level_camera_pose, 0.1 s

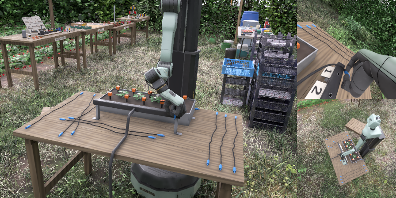R 167 626 1279, 5 100 -2, 93 -5 -37, 0, tips 22 41 128, 25 66 131, 8 54 76, -14 52 67. Base. Camera 1507, 1 38 93, 100 -3 0
R542656570505600498593495463000t500500500i500500500m500500500r500500500 B500500500

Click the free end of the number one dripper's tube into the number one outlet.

R542657570505600498593495463000t502508498i501492495
